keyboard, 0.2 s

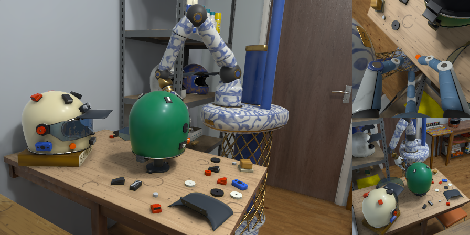R 30 271 1207, 40 87 -29, -83 48 30, 35, tips 0 -25 147, 22 13 147, -22 13 147. Base. Camera 429, 1 21 98, 100 -5 0

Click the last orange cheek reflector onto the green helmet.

> d2 f45 w7 k1 e2 l7
